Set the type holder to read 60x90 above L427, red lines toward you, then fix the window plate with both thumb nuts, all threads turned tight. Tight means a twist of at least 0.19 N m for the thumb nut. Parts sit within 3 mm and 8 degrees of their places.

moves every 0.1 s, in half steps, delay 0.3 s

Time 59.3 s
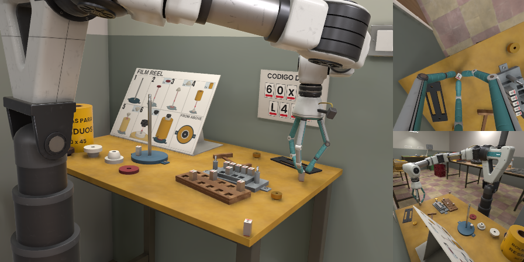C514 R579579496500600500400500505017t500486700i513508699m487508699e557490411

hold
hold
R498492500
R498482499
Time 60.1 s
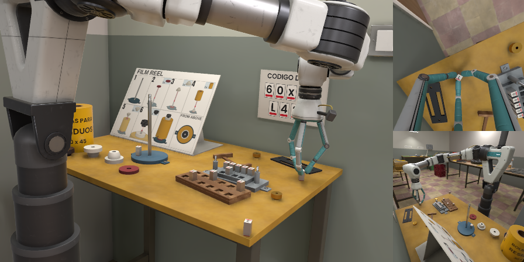C514 R578579496500600500400500505014t500489699i513507699m487507699e557490411

R473430498500468500500
R454442497500446500500
R431462496500416500500e503480489
R415478496500394500500
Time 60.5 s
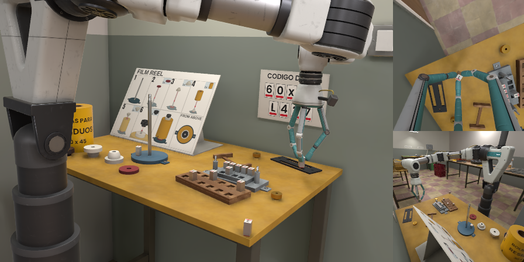C514 R577569496500600500400500500014t500489699i513507699m487507699e558487410

R402490493498378500500
R395494493498370500500
R391496494500366500500
R389498494500364502500
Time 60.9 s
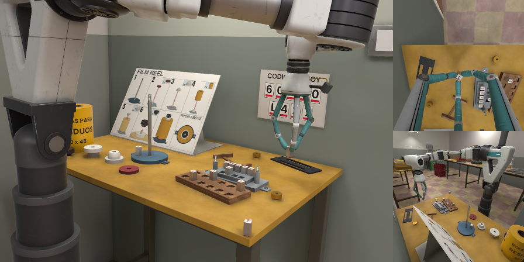C514 R567563496500600500411501454014t500489699i513507699m487507699e559483407

R389498494500364502500
R391498494500364500500e500498508
R391498494500364500500e500498510
R393498493500366500500e500496516
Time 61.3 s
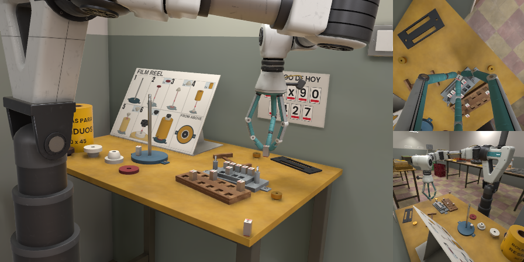C514 R550563495500600500466500406014t500489699i513507699m487507699e559483406

R403500493498378500500
R416506494499396502500
R437518495499420502500
R456532497500444502500
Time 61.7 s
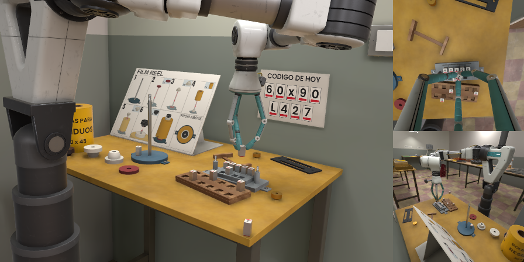C514 R532563494501600501541500409014t500489699i513507699m487507699e559483409

R473542498
R485546499500486500500
R494540500
R496530499500498500500
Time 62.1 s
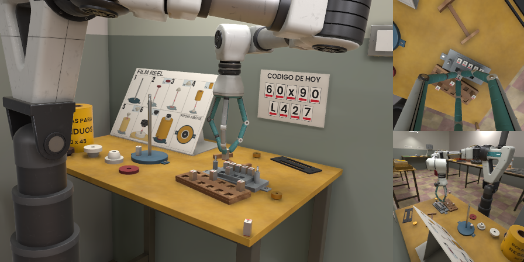C514 R523566493500600500576500435014t500489699i513507699m487507699e558484412

R498516500
R498506500
hold
hold
